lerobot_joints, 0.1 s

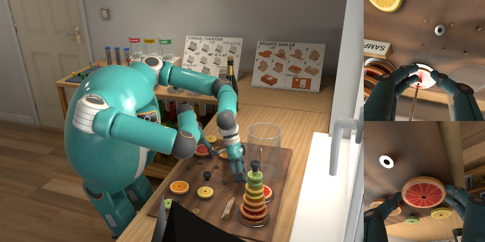R joints 86 10 -82 106 -128 74 143, 285 189 37, 17 35 -92, -90 44 0, 83, tips 0 -52 145, 12 47 146, -12 49 146. L joints 84 29 -69 91 61 -83 -8, 511 -20 69, 28 -7 -96, -6 99 -9, 23, tips 0 21 145, 12 -19 147, -12 -19 147. Torso joints 467. Base. Camera 743 -1146 880, -34 83 -44, 93 35 -6
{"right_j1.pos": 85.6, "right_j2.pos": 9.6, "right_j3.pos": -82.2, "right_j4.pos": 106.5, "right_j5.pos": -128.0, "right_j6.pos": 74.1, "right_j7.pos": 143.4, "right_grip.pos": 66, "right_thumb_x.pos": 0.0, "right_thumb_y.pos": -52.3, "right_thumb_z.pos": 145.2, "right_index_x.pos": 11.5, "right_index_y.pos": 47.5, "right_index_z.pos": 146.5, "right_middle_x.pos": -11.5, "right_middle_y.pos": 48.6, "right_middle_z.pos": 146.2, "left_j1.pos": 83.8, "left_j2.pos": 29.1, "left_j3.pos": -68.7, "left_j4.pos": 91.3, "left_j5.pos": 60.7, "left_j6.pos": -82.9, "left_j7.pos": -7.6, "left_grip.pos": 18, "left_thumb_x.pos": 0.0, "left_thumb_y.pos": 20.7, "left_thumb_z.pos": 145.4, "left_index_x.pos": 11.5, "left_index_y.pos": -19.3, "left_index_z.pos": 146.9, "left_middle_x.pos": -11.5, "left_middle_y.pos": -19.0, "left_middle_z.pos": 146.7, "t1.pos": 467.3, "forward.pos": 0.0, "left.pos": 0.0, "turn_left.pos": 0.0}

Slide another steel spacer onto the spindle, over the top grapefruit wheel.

{"right_j1.pos": 85.6, "right_j2.pos": 9.6, "right_j3.pos": -82.2, "right_j4.pos": 106.5, "right_j5.pos": -128.0, "right_j6.pos": 74.2, "right_j7.pos": 143.5, "right_grip.pos": 54, "right_thumb_x.pos": 0.0, "right_thumb_y.pos": -49.3, "right_thumb_z.pos": 145.1, "right_index_x.pos": 11.5, "right_index_y.pos": 45.1, "right_index_z.pos": 146.4, "right_middle_x.pos": -11.5, "right_middle_y.pos": 45.1, "right_middle_z.pos": 146.3, "left_j1.pos": 81.0, "left_j2.pos": 37.2, "left_j3.pos": -67.1, "left_j4.pos": 101.5, "left_j5.pos": 62.9, "left_j6.pos": -85.0, "left_j7.pos": -6.5, "left_grip.pos": 18, "left_thumb_x.pos": 0.0, "left_thumb_y.pos": 21.1, "left_thumb_z.pos": 145.3, "left_index_x.pos": 11.5, "left_index_y.pos": -18.9, "left_index_z.pos": 146.8, "left_middle_x.pos": -11.5, "left_middle_y.pos": -19.1, "left_middle_z.pos": 146.7, "t1.pos": 467.2, "forward.pos": -0.1, "left.pos": 0.0, "turn_left.pos": 0.0}
